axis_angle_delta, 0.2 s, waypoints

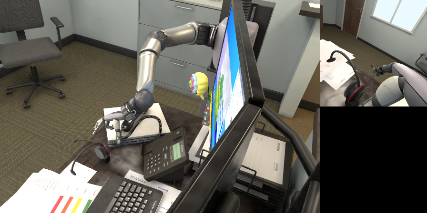R 691 -269 102, 46 -1 -89, 8 -100 5, 81, tips 13 -11 103, 20 89 104, 5 90 105, -9 34 55. Camera 1256 188 795, -73 -32 -61, -45 89 6

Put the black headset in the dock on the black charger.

position: 1.8 -0.2 -3.0; rotation: 0.52 -0.85 -0.05 0.5; gripper: 7.2; thumb: 0.0 0.8 0.1; index: 0.0 -1.0 0.1; middle: 0.0 -0.7 0.0; ring: 0.0 0.0 0.0
